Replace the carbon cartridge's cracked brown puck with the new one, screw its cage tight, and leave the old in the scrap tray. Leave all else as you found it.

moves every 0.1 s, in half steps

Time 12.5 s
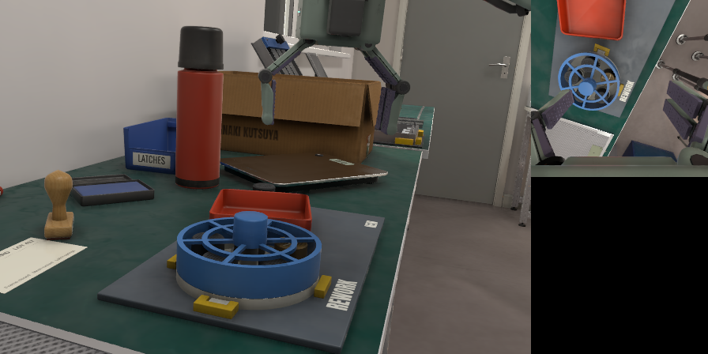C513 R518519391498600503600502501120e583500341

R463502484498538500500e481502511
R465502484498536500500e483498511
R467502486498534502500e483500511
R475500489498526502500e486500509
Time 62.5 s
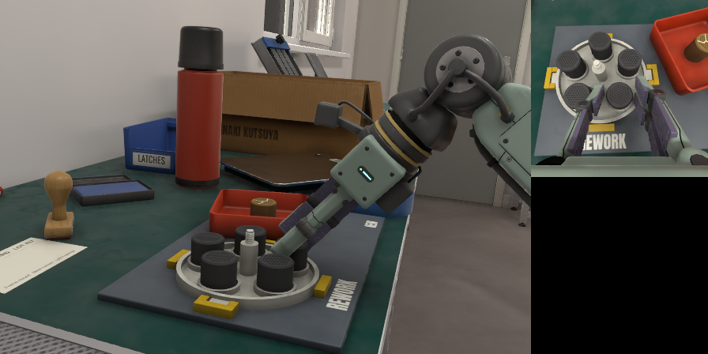C513 R512550386440576522535500594044e605558327

R500498500
hold
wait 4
R500488500
R500472500500498498500
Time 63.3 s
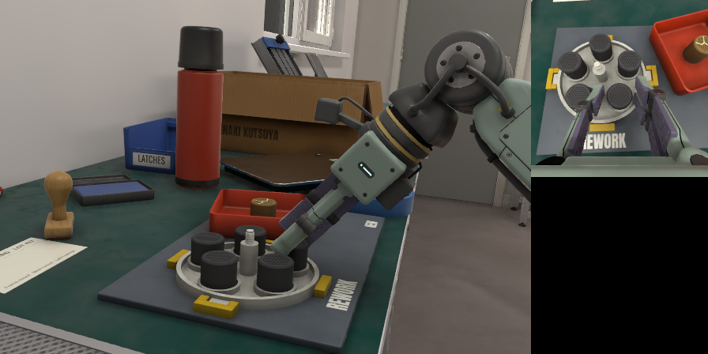C513 R512548386440577522534500594044e604557327

R500448502502494496500
R504434510506490492500
R514436533509484484500
R525454557511476479511
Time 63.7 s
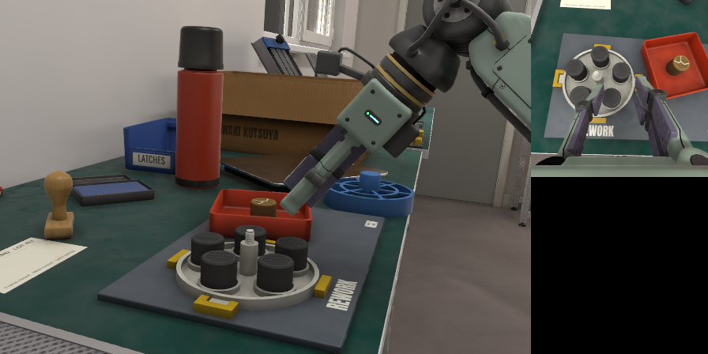C513 R513537389443580521528494596044e598545327

R532474573511472477500
R538488582511472475500
R538498584511472475500
R538502584509470478500e475406521
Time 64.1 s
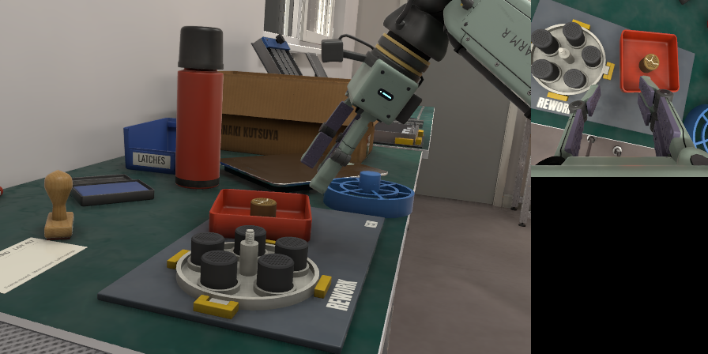C513 R521534407455588516503483599055e588529330

R536502584509470478500e477402527
R538500582509470478500
R536500584509470478500
R538500584507470478500
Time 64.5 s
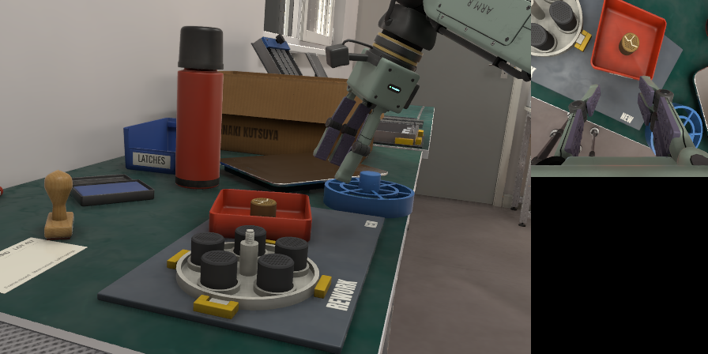C513 R529534425466593512478480595055e582511337

R538500586505468478500e441444559
R536500582505468480500e443452563
R536500584503468480500e439460569
R538500584503466480500e441464573
